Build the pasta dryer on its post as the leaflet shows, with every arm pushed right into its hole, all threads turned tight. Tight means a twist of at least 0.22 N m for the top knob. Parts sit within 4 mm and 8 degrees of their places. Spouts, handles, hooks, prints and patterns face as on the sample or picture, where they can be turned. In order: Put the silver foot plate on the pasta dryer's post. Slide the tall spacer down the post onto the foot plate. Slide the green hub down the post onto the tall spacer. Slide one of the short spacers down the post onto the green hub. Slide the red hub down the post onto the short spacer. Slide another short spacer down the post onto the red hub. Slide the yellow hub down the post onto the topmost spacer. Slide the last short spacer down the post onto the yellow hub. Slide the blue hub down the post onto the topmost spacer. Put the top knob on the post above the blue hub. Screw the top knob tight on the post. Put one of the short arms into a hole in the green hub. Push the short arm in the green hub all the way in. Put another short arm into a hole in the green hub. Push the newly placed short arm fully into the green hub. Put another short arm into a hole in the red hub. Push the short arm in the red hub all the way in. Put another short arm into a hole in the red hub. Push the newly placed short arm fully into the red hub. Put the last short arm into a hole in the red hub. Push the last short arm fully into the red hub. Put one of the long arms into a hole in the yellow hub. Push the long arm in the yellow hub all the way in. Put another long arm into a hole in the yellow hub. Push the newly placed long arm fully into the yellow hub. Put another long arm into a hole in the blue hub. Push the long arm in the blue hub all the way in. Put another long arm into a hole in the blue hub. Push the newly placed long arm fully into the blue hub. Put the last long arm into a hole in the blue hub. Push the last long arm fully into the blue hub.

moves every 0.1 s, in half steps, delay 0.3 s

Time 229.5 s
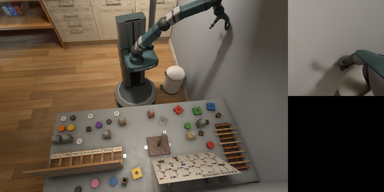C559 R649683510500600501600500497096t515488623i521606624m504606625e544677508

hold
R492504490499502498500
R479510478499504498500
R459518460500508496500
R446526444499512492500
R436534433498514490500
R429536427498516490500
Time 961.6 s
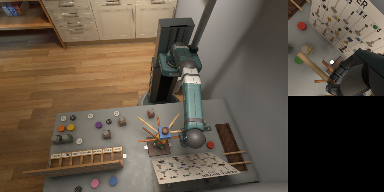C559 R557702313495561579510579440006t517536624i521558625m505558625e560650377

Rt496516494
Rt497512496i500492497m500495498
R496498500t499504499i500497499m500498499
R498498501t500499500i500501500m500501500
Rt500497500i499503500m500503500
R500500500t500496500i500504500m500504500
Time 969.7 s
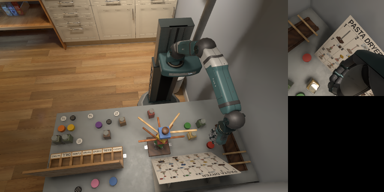C559 R601706312492584553514554417001t516542621i520557623m504560624e579631392

R574576474489504494500
R574576474489504494500
R574576474489504494500
R574576474489506494500
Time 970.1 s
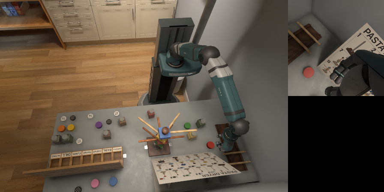C559 R616722306495588548514548413018t515530624i521563625m504563625e586638387

R572574475491506493500
R572574475490506491500
R572576475490504491500
R570574475490504491500
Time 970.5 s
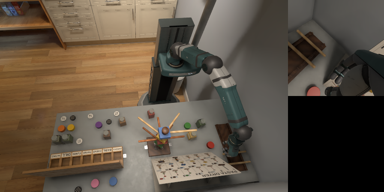C559 R632738300500591542513541410018t515530624i521563625m504563625e593650382

R562566478493504492500
R555556481493504492500
R546546485493504494500
R536538488495504493500
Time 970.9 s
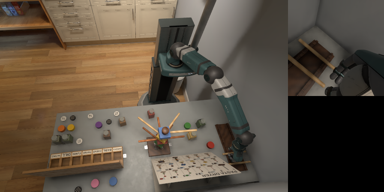C559 R646753295506593536512535407018t515530624i521563625m504563625e600665379

R521522492
hold
hold
hold
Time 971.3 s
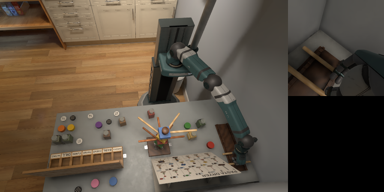C559 R656763292511594532511531406018t515530624i521563625m504563625e605680377

hold
hold
hold
R499500498500500500500
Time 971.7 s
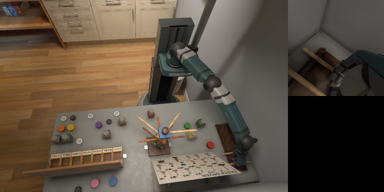C559 R657764291512594532511531405018t515530624i521563625m504563625e605682377

hold
hold
hold
R512504510500498500500
R526510518503494501500
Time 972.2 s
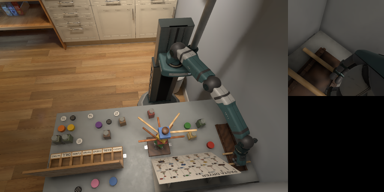C559 R657764291512594532511531405018t515530624i521563625m504563625e605682377

R533516524503494503500
R528520523503494503500
R516522520
R504522516
R495524510
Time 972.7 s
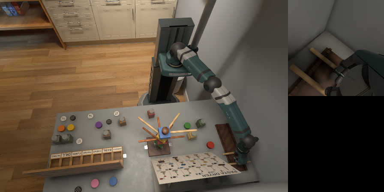C559 R661766294510594533513532406018t515530624i521563625m504563625e607685378

R492522507
R493514505
hold
R498500501
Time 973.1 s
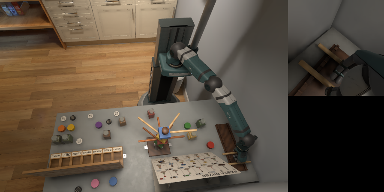C559 R663771297509593534515533407018t515530624i521563625m504563625e608685379

hold
Rt500505500i500495500m500496500
hold
Ri500494500m500495500
Rt500504500i500494500m500495500
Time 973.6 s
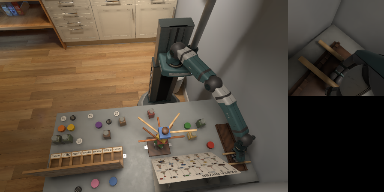C559 R662773298509593534515533407018t515530624i521563625m504563625e608684379

Rt500499500i500499500m500495500
Rt500502499i500498499m500500499
Rt501509497i500494498m500499499
Rt501517494i499490496m500498498
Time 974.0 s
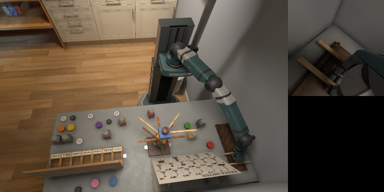C559 R662773298509593534515533407009t515534625i521558626m504558625e608684379

Rt502520493i499487495m500495498
Rt502518494
hold
hold
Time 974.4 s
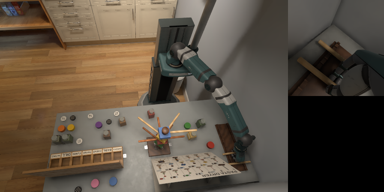C559 R662773298509593534515533407008t515535624i521557626m504558625e608684379

R500480500
R497460499502502499500
R485444499502510499500
R468444501503518497500
R455440500504526494500
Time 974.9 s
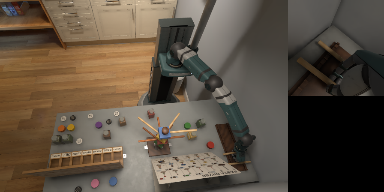C559 R662770298509593534515533407007t515536624i521557626m504557625e608683379

R444440498506532493500
R437440498508536493500
R435440499508536493500
R434440500506536493500
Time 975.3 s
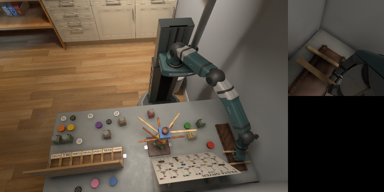C559 R655759298517592535502535406007t515536624i521557626m504557625e605669380

R435440499506536493500
R435440499506538493500
R435440499506538493500
R436440501506536493500
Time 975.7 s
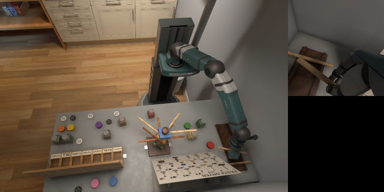C559 R643746298531590532480539410007t515536624i521557626m504557625e598655382

R436442501506536493500
R436442501506536493500
R436442501506538493500
R436440501506538493500
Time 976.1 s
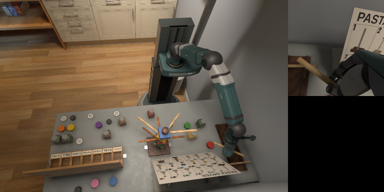C559 R631734298543586525459544420007t515536624i521557626m504557625e590643386

R437440503504536494500
R436442501504536494500
R436444501504538494500
R434446502504538494500
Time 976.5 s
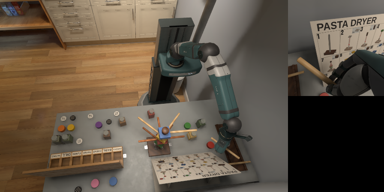C559 R618722297553583515442549435007t515536624i521557626m504557625e584634390

R433446504504538494500
R431450505504536494500
R429454504502536493500
R427458505502538493500
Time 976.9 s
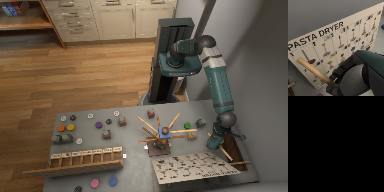C559 R605710297560580502429554454007t515536624i521557626m504557625e578628395

R423458506502538493500
R421462507502538493500
R419466506502538493500
R419468506502538493500
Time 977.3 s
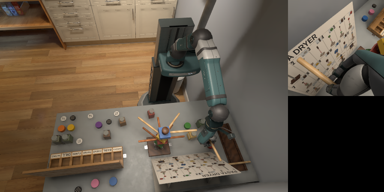C559 R591700298562577487422558475007t515536624i521557626m504557625e572622400

R417468508500536494500
R416468509500536494500
R416468509500538494500
R417470506500538494500
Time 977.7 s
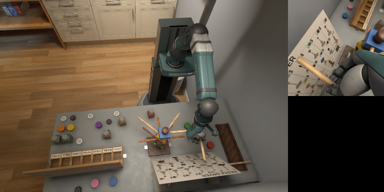C559 R575693298560575470421562497007t515536624i521557626m504557625e567619405

R419472506500538494500
R417474508502538493500t501517494m501494497
R417476508502538493500
R417482508502538493500
